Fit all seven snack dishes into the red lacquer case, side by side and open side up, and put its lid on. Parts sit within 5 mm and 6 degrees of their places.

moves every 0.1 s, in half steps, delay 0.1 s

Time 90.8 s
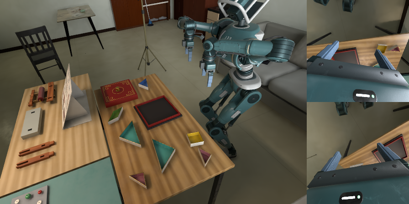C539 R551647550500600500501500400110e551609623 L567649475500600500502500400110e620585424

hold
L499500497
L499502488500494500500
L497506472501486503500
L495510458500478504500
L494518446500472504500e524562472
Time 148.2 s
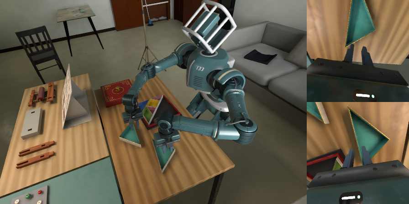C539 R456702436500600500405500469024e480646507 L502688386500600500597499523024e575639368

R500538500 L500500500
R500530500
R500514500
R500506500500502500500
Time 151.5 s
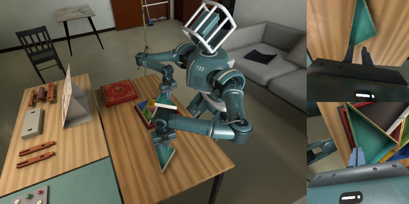C539 R512694495500600499409500458003e467646555 L498688388500600500597499524024e571638369

R511512511
R503504503500498500500
hold
hold
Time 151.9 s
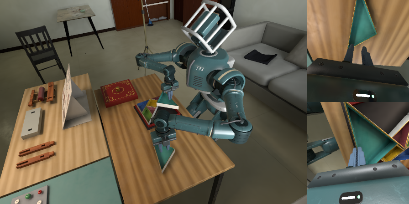C539 R514697497500600500409500458003e468648556 L498688388500600500597500524024e571638369

hold
R499504502
R499510502499500502500
R499516502
R500518500
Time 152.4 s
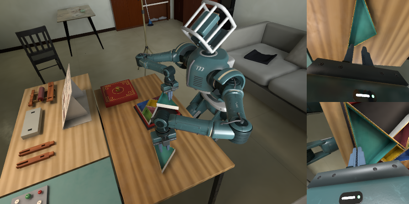C539 R514698497500600499409499458003e468648557 L498688388500600500597500524024e571638369

R500522500
R500524500
R500524500
R500524500
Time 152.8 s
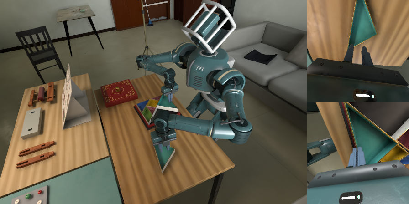C539 R514703497500600499409499458003e468651557 L498688388500600500597500524024e571638369

R500518500
R499514502
R499510502e501498503
R499506502
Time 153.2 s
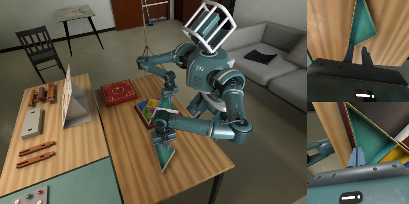C539 R514707498500600500409500458003e469654558 L498688388500600500597500524024e571638369

R499502502
hold
hold
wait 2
R499502502 L483510510
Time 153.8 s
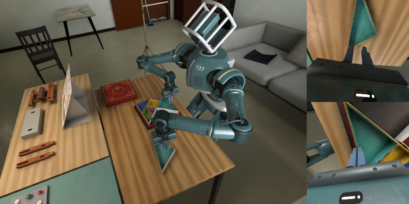C539 R514708498500600499409499458003e469654558 L498688388500600500597499524024e571638369

R499504502502500501514 L465522522
L455534531
L456540529
L465538522
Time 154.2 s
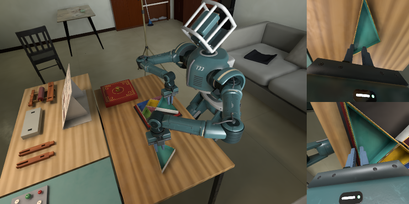C539 R513708498499600500409499458017e469654558 L491693393501600500597499524024e565640370

R500494500 L480532511
R500474500 L494516504
R499450502500500500536 L499504502
R491424505
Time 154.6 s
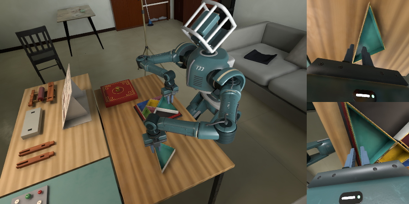C539 R513704498499600500409499458017e468653558 L487699395501600500597499524024e559642372

R476414512 L500500500
R447428524
R419452538500502500500
R403478547
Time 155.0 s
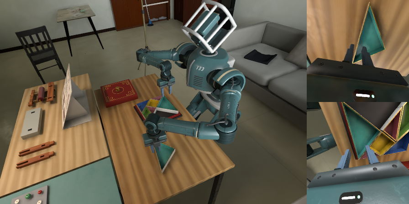C539 R503688503499600500409499458053e470642570 L487699395500600500597500524024e559642372

R396492548500502500500
R396500548
R396500548500502500500
R396502548
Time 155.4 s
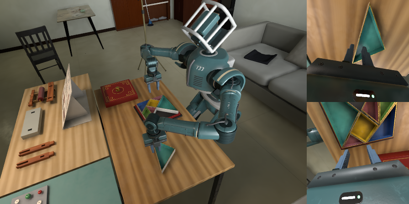C539 R481687513500600500409500460053e477643588 L487698395500600500597500524024e560642372

R395502550500502500500e527494546
R396500548
R396498548501502503500
R399500547501502503500
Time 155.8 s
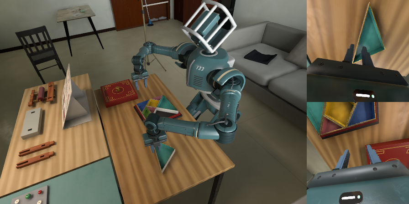C539 R462687522501600499408500461053e481642594 L487698395500600500597500524024e560642372

R397500546
R397500546500502500500
R397500546
R397502546499502502500
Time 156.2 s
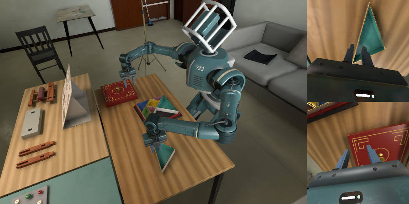C539 R439687533501600500407501462053e481642595 L487698395500600500597500524024e560642372

R399502545499502502500
R405504541501502503500
R419508534
R443514522
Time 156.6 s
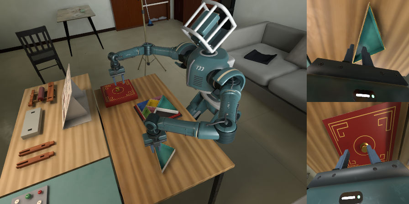C539 R419688543501600500407500464053e478642590 L487698395500600500597500524024e559642372

R467518512
R486514503500500500500
R496506500
hold
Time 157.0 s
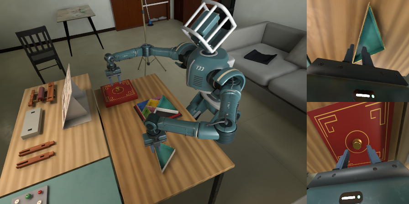C539 R413691546501600500407500464053e476643586 L487698395500600500597500524024e559642372

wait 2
L501516503500504500500
L501532507500506500500
L502540505500506500500
L499538502
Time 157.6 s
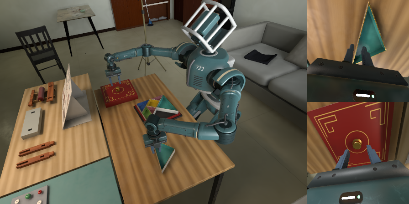C539 R413691545500600500407500464053e476643586 L488702396501600500598499522024e559643372

L500534500
L500526500
L500514500
hold
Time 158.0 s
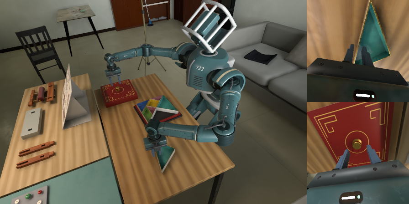C539 R413691545500600500407500464053e476643586 L487709396500600501598499521024e559646373

L500500500
L500500500499500502476
hold
hold
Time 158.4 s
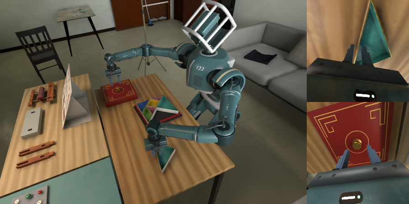C539 R413691545500600500407500464053e476643586 L487709396500600500598500521019e559646373

hold
hold
hold
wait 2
L500476500
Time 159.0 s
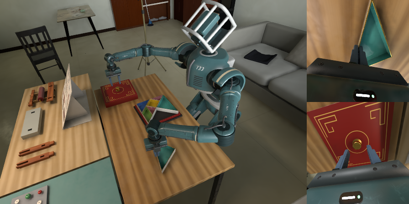C539 R413691545500600500407500464053e476643586 L487710396500600500598500521002e559646373

L501448503500498500500
R500500500 L502422512500492500500
L503416523501484498500
L505440535501474498500
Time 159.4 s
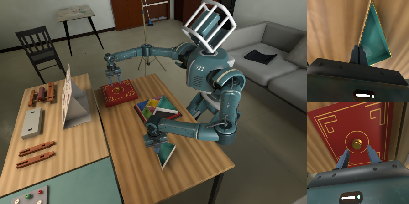C539 R413691545500600500407500464053e476643585 L488700397499600500597501523002e560643372

L508470544501466498500
L508490549501462498500e490492504
L509496551500462500500e487494505
L510500549500462500500e486494507
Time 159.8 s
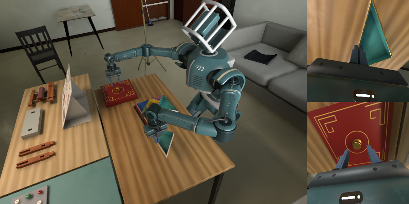C539 R413691545500600500407500464053e476643585 L489692406500600500589500545002e558640373

L510500549501462498500
L510498549501462498500
L509498551501462498500
L510500549501462498500
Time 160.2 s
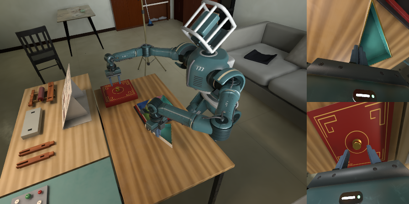C539 R413691545500600500407500464053e476643585 L492692416500600500573500568002e555639374

L510500549501462498500
L510498549500462500500
L510498549500462500500
L510498549500462500500
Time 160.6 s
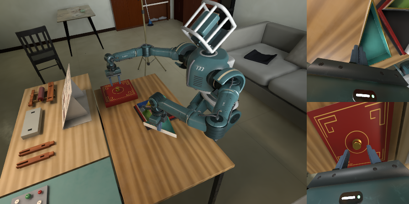C539 R413691545500600500407500464053e476643585 L494692427500600500551500586002e551639376

L510498549503462499500
L511498548503462499500
L510498549501462498500
L510498549500462500500
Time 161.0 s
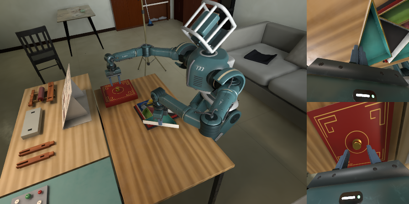C539 R413691545500600500407500464053e476643585 L496692437500600500525500597002e546639379

L510498549500462500500
L510498549501462498500
L510498549501462498500
L510498549500460500500
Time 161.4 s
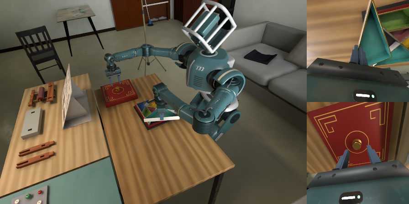C539 R413691545500600500407500464053e476643585 L498692447500600500498500600002e540639384

L509500547500462500500
L508502542501466498500
L508506538501472498500
L506514528500480500500
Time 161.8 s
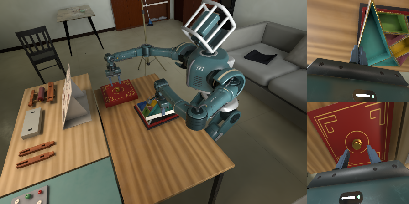C539 R413691545500600500407500464053e476643585 L501692458500600500468500595002e533639390

L504520517500486500500
L503514508
hold
hold
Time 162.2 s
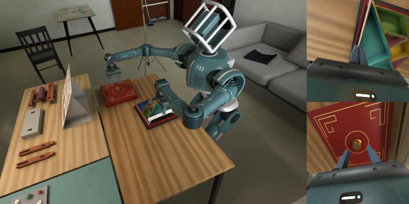C539 R413691545500600500407500464053e476643585 L502696461501600500460500591002e531640392

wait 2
L502504501499500502500
L503510503498500504500e497498501
L503516503e499498502
L502518501
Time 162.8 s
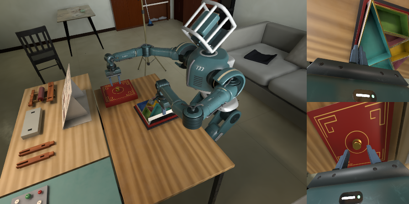C539 R413691545500600500407500464053e476643585 L502697462499600499460500592002e531640392

L500522500
L500524500
L500526500
L500524500
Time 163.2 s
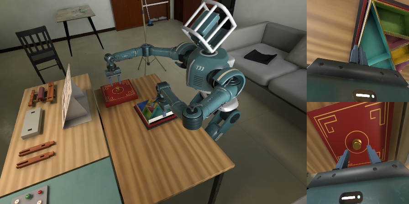C539 R413691545500600500407500464053e476643585 L502701462499600499460500592002e531642392

L500520500
L500514500
L500508500
L500506500
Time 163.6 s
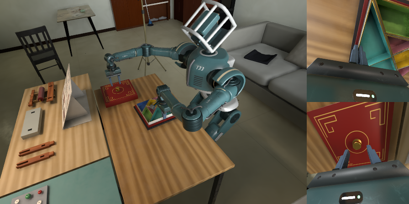C539 R413691545500600500407500464053e476643585 L502706462499600500460500592002e531644392

hold
L500502500
hold
hold
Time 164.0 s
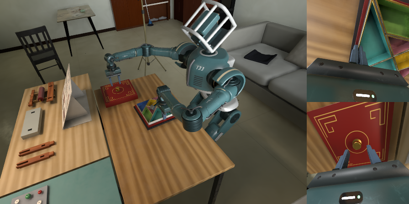C539 R413691545500600500407500464053e476643585 L502707462498600499460500592002e531645392

hold
R502518501500502500500 L500502500500500500514
R504536502
R505546504500502500500
R501544503
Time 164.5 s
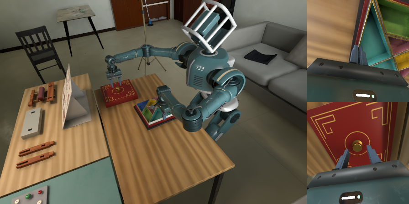C539 R413696546500600500406500465053e476644586 L502707462498600499460500592002e531645392

R500538500
R501530498
R500516500
R500506500
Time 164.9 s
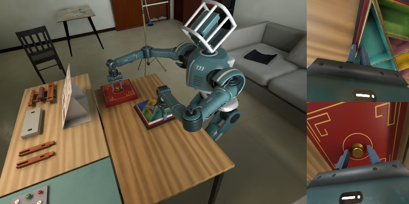C539 R413703546500600500406500465053e476647586 L502707462498600499460500592016e531645392

hold
R500500500500500500460
R500500500500500500460
R500500500500500500460
R500500500500500500460
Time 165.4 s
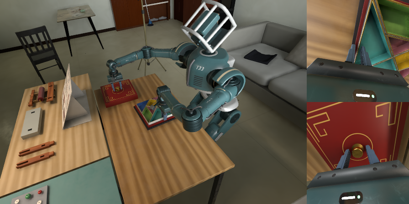C539 R413703546500600500406500465043e476648586 L502707462498600499460500592016e531645392

R500500500500500500466
hold
hold
hold
R500476500 L500478500
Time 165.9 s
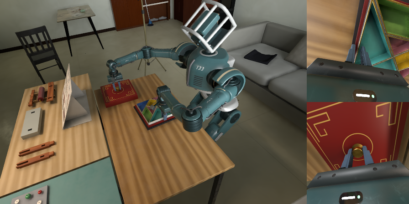C539 R413703546500600500406500465029e476648586 L502707462498600499460500592016e531645392

R503450497 L500452500
R513424488 L500428500
R529416477 L501414498
R554434459 L503404486501500498500
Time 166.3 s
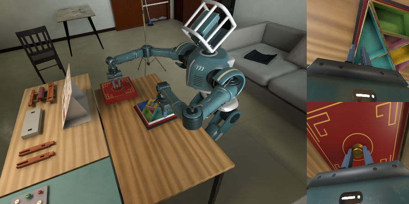C539 R415692544500600500406500465029e477643587 L502696462498600499460500592016e531638392

R573462444500498500500e507482516 L508410469
R582484437500496500500 L514434441
R586492432500496500500 L521460418
R586498432 L524484404
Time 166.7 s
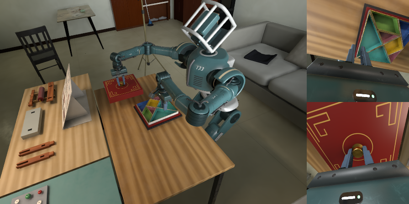C539 R428685534499600500407499464029e478641590 L503680455499600499460500592016e537632387

R586500432501496498500 L525496398501500498500
R589500431 L526502396
R589498431 L526502400
R588498433498496499500 L524506410500500500500e583506467
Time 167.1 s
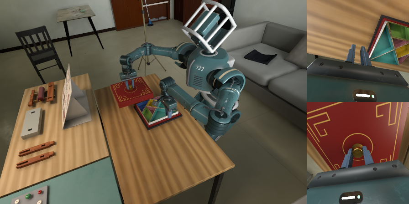C539 R447685520500600500407500462029e477642587 L508678434500600500460500592016e555634375

R584498433 L519510428
R584500433 L512514451
R586500432501496498500 L508518471
R586498432 L503514486
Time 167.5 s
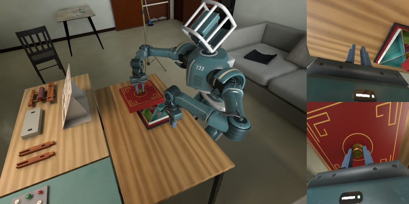C539 R465685505499600500408499461029e473642579 L512680418500600500460500592016e569635369

R583498435
R577502439500498500500e482492432
R566506449500496500500
R545512464
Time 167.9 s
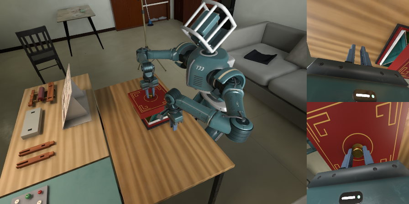C539 R484686490500600500409500459029e468641561 L513682417500600500460500592016e571637369

R526516478
R510512491
hold
hold
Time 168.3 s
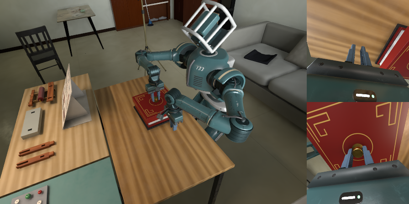C539 R489689486500600500409500458029e467643557 L513682417500600500460500592016e571637369

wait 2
R500506500498500499500
R499516502
R499522502
R500524500
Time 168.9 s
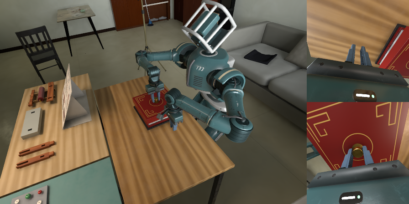C539 R489691486500600499409500458029e468644558 L513682417500600500460500592016e571637369

R500522500
R500522500
R500518500
R500518500
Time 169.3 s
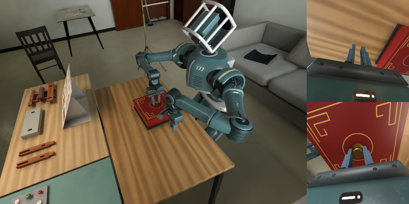C539 R489696486500600499409500458029e468647558 L513682417500600500460500592016e571637369

R500514500
R500512500
R500508500
R500506500
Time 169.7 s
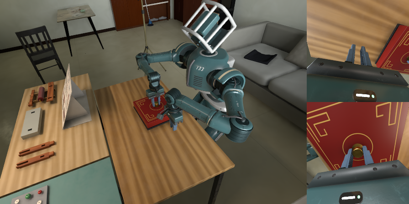C539 R489700486500600499409500458029e468649558 L513682417500600500460500592016e571637369

hold
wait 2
R500502500500500500531
hold
hold
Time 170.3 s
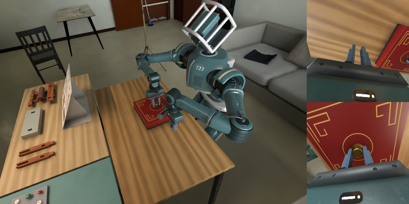C539 R489700486500600499409500458031e468649558 L513682417500600500460500592016e571637369

hold
hold
hold
hold
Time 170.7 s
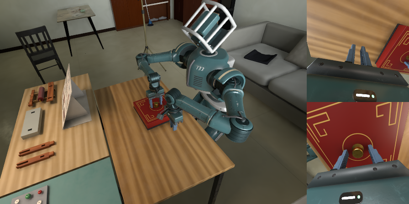C539 R489701486500600499409500458060e468649558 L513682417500600500460500592016e571637369

hold
R500488500500500500540
R502468501500500500540
R499444502500500500540
R498422506500500500536
